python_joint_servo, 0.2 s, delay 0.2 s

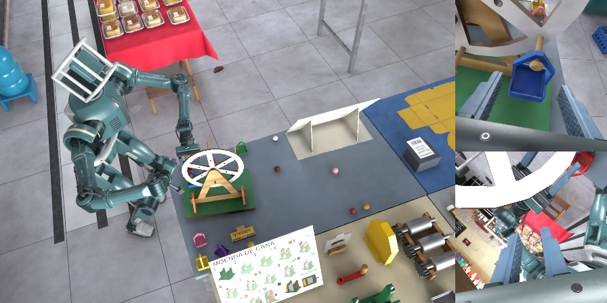R joints 92 63 -77 78 -33 89 44, 475 -261 330, -8 86 -50, -41 -49 -77, 24. L joints 79 10 -87 84 -104 36 3, 510 -178 165, 26 -77 -59, -95 -31 -1, 68. Torso joints 335. Base. Camera 1007 -1119 1631, -19 58 -79, 98 20 -9
right.servo_j([1.605, 1.101, -1.346, 1.365, -0.584, 1.560, 0.773])
right.gripper.move(0.024)
left.servo_j([1.380, 0.177, -1.525, 1.466, -1.809, 0.621, 0.055])
left.gripper.move(0.068)
torso.move(0.335)
base.move(0.000, 0.000, 0.000)

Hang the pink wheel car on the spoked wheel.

right.servo_j([1.605, 1.040, -1.372, 1.166, -0.968, 1.689, 0.206])
left.servo_j([1.389, 0.201, -1.518, 1.498, -1.805, 0.631, 0.063])
